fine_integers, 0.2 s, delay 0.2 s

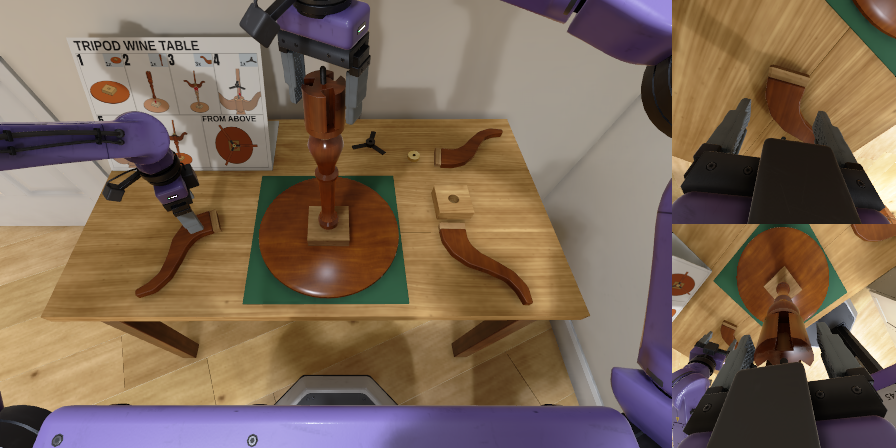R 499 15 354, 0 0 -100, -49 -87 0, 79. L 510 314 68, 0 0 -100, -90 -43 0, 80. Base. Head 0 58. Camera 119 0 639, 53 0 -85, 0 -100 0
49852,1537,35387,30382,-7982,34,7914,50969,31417,6815,26566,-16750,5,8000,0,0,0,10,10109

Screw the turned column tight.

49813,1552,35366,30395,-7900,40,4896,50960,31418,6820,26567,-16750,6,8000,-1,1,0,4,10106
